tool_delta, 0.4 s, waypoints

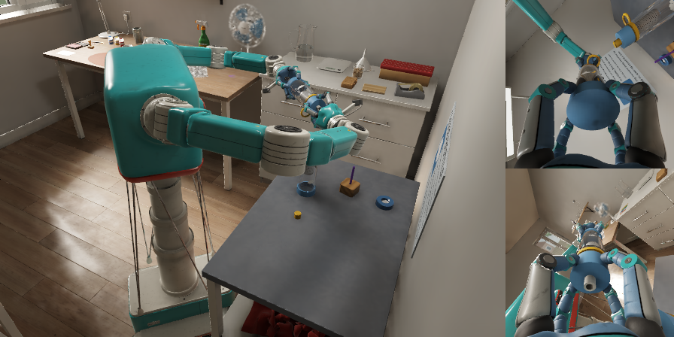R 205 491 1029, -30 2 95, -19 98 -8, 44, tips 0 -28 122, 29 0 122, 0 29 122, -28 0 122. L 157 495 1188, 30 0 -95, -15 99 -5, 58, tips 0 38 123, 33 0 122, 0 -33 122, -38 0 122. Base. Camera 810, 1 58 81, 100 -1 0

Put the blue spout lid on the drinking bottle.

R499499502500498586486t500532481i456501469m498455466r545501466 L501500503500501588485t500463483i455501472m499545472r549501471 B500500500
